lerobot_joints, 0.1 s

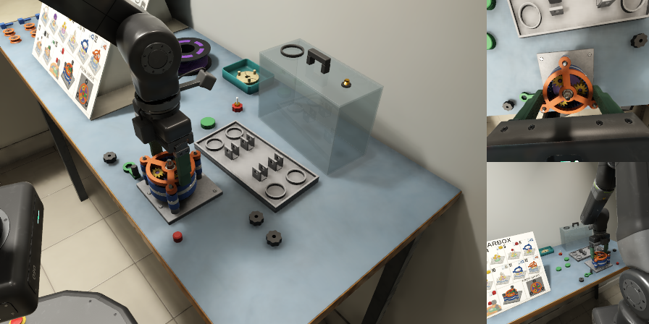R joints -10 27 108 0 45 -11, 437 1 78, 0 0 -100, 36 -93 0, 87. Torso joints 458. Base. Camera 407 -542 567, 22 70 -68, 95 -31 -1
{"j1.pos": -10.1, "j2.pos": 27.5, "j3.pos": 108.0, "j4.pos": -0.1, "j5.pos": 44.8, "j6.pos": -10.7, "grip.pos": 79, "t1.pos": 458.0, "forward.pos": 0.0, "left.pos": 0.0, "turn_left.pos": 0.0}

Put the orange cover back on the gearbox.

{"j1.pos": -10.0, "j2.pos": 28.0, "j3.pos": 108.2, "j4.pos": -0.1, "j5.pos": 43.9, "j6.pos": -10.8, "grip.pos": 70, "t1.pos": 458.0, "forward.pos": -0.1, "left.pos": 0.0, "turn_left.pos": 0.0}
